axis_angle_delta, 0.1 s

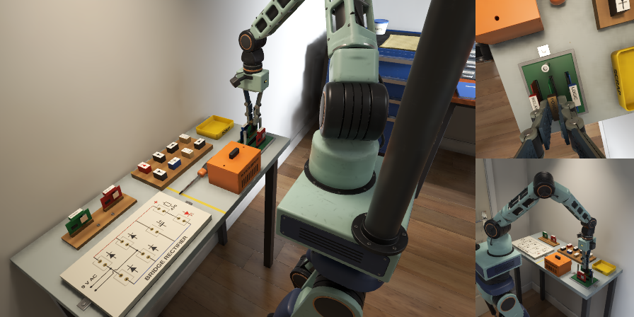R 423 -307 113, 1 -1 -100, 100 1 1, 12. Base. Camera -75 551 655, 45 -67 -59, -85 -53 -4

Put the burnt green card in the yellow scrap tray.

position: 0.2 0.0 4.1; rotation: 0.83 -0.55 0.00 0.5; gripper: 0.0
base: 0.0 0.0 0.0
